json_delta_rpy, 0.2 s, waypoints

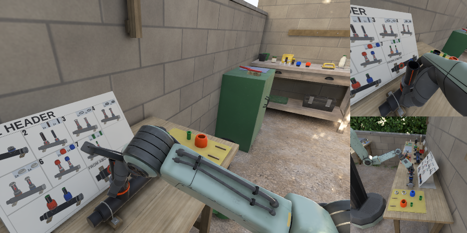R 663 196 93, 33 30 -90, 67 -74 0, 26, tips 23 25 129, 22 87 130, 8 53 83, -13 49 73. Base. Camera 287 359 475, 63 -65 -43, -71 -70 2

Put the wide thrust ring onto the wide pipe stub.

{"arm": {"position": {"x": -0.8, "y": -1.1, "z": 0.9}, "grip": 0.20, "thumb": {"thumb_x": -0.1, "thumb_y": 1.4, "thumb_z": -0.7}, "index": {"index_x": 0.0, "index_y": -1.5, "index_z": 0.0}, "middle": {"middle_x": 0.0, "middle_y": 0.0, "middle_z": -0.1}, "ring": {"ring_x": 0.0, "ring_y": 0.0, "ring_z": -0.1}}}
